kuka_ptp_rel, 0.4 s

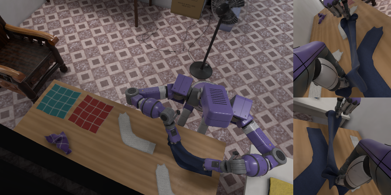R joints 113 64 -59 144 86 -74 30, 369 -105 967, 0 0 -100, 63 77 0, 0, tips 15 38 125, 17 51 125, 7 45 63, -10 43 55. L joints 109 60 -59 118 107 -76 -24, 437 134 967, 2 0 -100, -15 99 0, 0, tips 15 -37 125, 17 -52 126, 6 -45 62, -10 -43 56. Torso joints 326. Base. Camera 826 -105 2184, -47 -21 -86, -42 91 1

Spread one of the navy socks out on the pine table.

SET_base({forward 0.0, left 6.4, turn_left -0.07})
